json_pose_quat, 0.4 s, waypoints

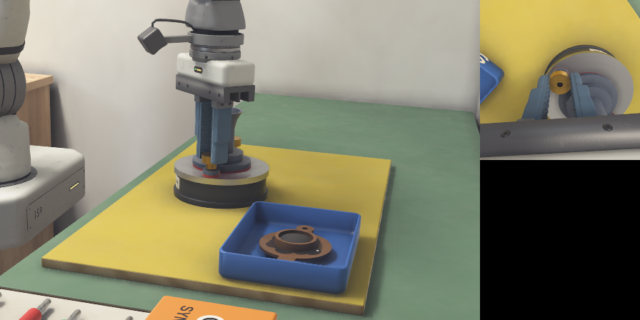R 510 -243 85, 0 -1 -100, -72 70 -1, 23. Camera 694 -1129 325, -16 95 -27, 98 18 4
{"arm": {"position": [0.510, -0.243, 0.085], "rotation": [0.001, 0.389, -0.921, 0.004], "gripper": 0.023}}

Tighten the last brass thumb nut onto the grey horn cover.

{"arm": {"rotation": [0.001, 0.555, -0.832, 0.003], "gripper": 0.038}}
